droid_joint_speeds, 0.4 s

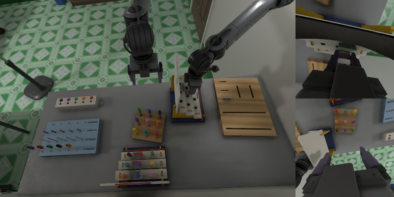R joints -30 -5 6 126 -15 -96 7, 260 -251 328, 0 0 -100, 0 -100 0, 94. L joints -3 5 -59 77 0 -72 -33, 207 -38 145, 0 1 -100, -100 5 0, 39. Torso joints 755. Base. Camera 617 -210 838, -47 -7 -88, 3 99 -10

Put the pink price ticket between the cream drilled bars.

[0.00, 0.00, 0.00, 0.00, 0.00, 0.00, 0.00, 0.00, 0.00, 0.00, 0.00, -0.01, 0.00, 0.01, 0.00, 1.00, 0.000, 0.000, 0.000, 0.000]
